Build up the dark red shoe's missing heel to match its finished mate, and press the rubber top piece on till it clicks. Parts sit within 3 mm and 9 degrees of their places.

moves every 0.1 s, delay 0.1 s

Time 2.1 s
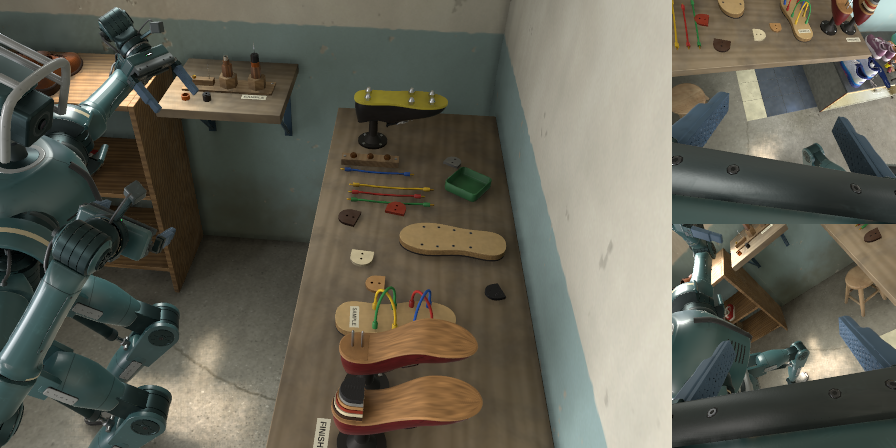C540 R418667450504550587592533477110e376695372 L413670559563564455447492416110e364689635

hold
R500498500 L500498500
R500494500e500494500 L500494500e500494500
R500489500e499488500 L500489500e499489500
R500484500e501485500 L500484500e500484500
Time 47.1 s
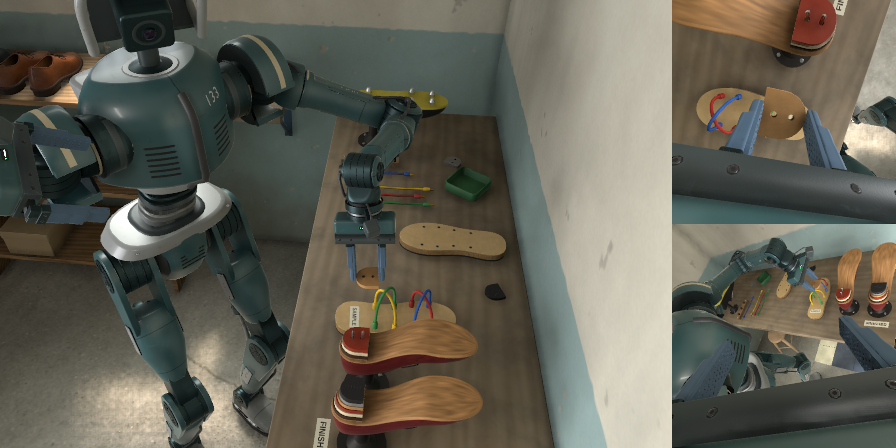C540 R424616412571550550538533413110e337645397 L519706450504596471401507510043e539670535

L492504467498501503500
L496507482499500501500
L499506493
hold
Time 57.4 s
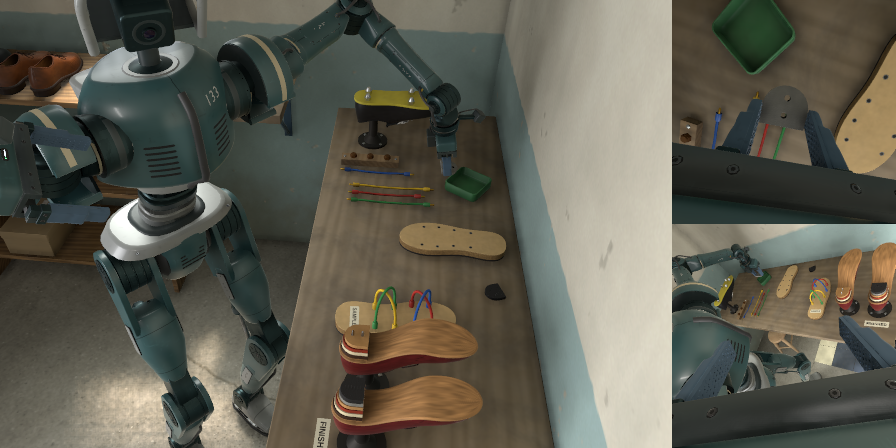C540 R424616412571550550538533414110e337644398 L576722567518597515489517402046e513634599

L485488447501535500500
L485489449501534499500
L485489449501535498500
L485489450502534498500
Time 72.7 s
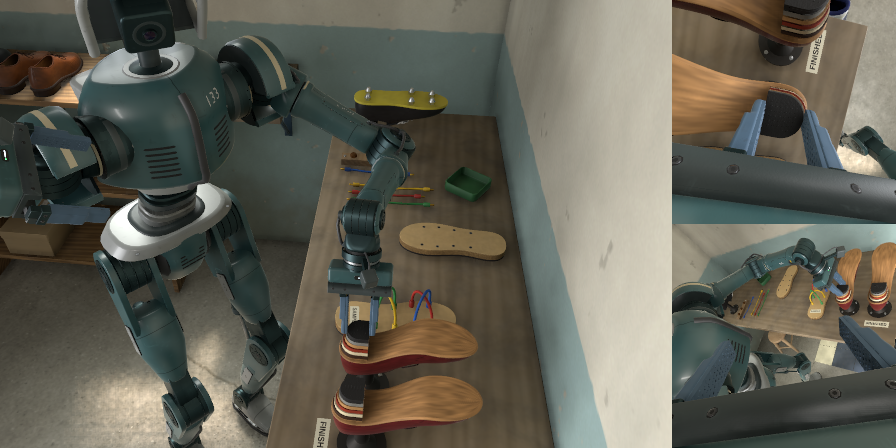C540 R424616412571550550538533414110e337645397 L515713426497593463401502512039e533677518

L500499500
hold
hold
L500495501
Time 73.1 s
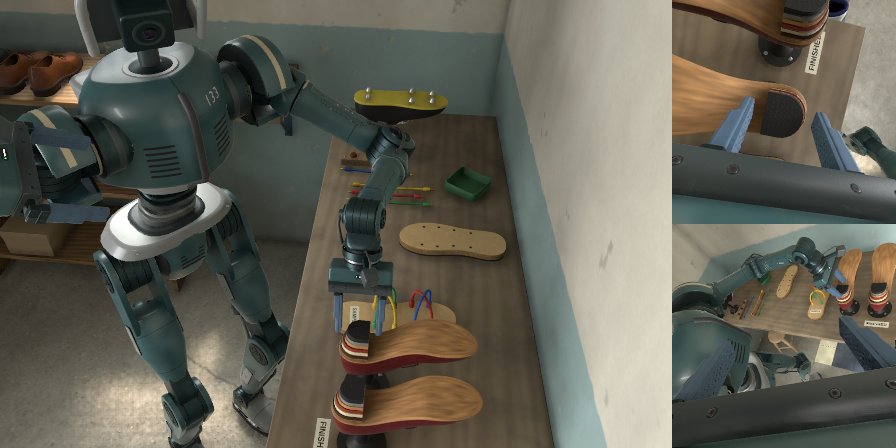C540 R424616412571550550538533414110e337645397 L515712425497593463401502512065e533676518

L499486503
L497472508501500498500
L495462514502499496500
L492457522502499495500
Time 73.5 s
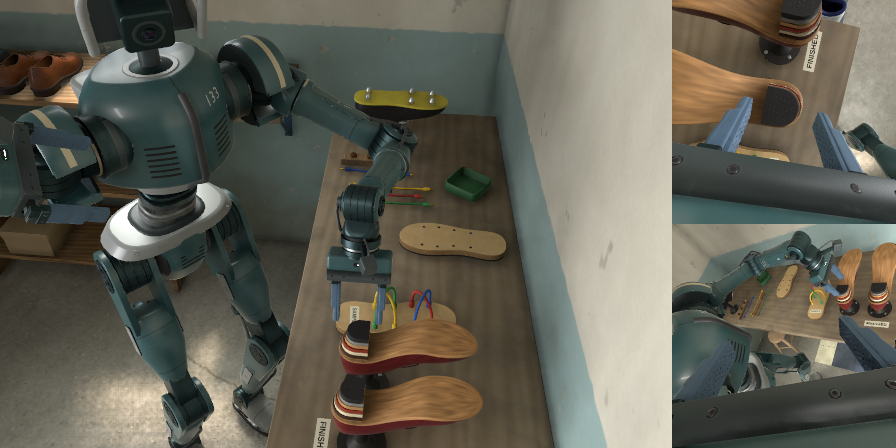C540 R424616412571550550538533414110e337645397 L514704428498593464401503512065e534674517

L489461529502499496500
L487465532
L486469533501500499500
L489479526501500499500
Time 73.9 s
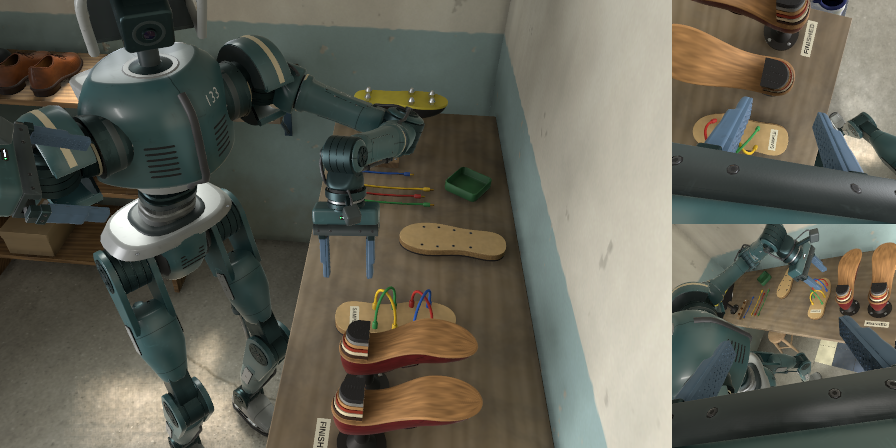C540 R424616412571550550538533414110e337645397 L510688440504594465401508511065e538666520

L493488517
L496495508
hold
L500500500500500500500
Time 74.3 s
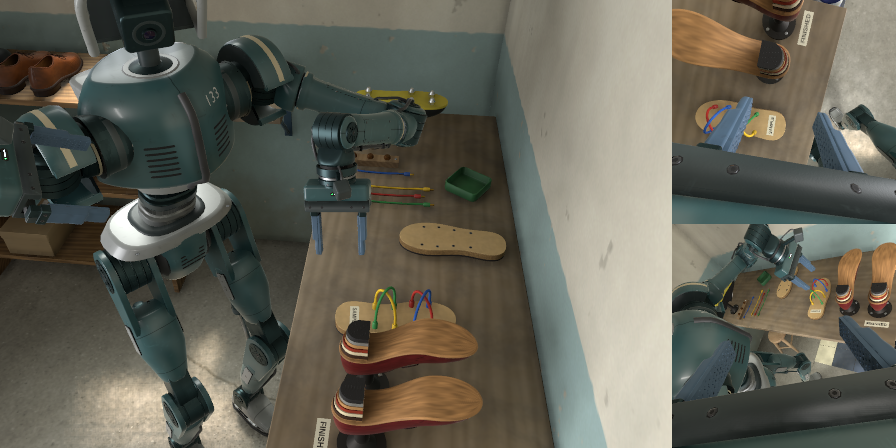C540 R424616412571550550538533414110e337645397 L507683446505594466401509511065e539663523

hold
hold
hold
hold
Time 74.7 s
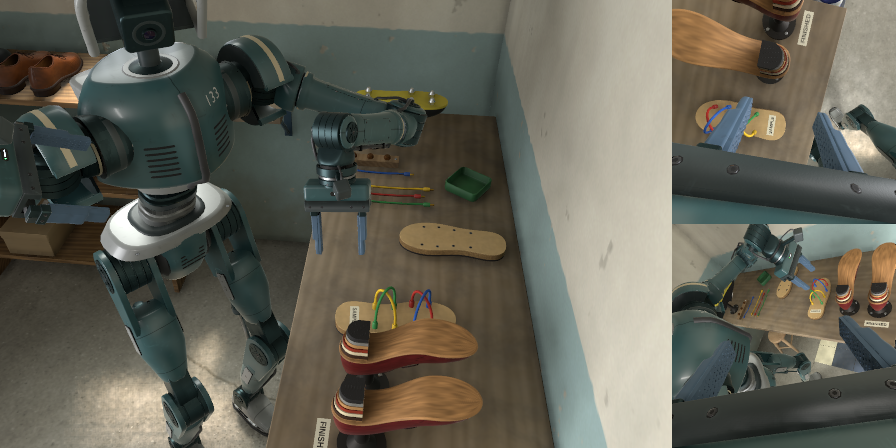C540 R424616412571550550538533414110e337645397 L507683446505594466401509511065e539663523

hold
hold
hold
hold
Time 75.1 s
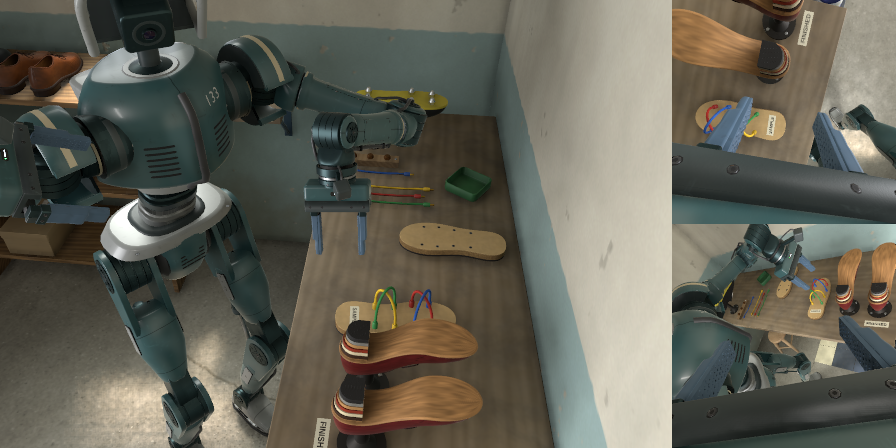C540 R424616412571550550538533414110e337645397 L507683446505594466401509511065e539663523

done
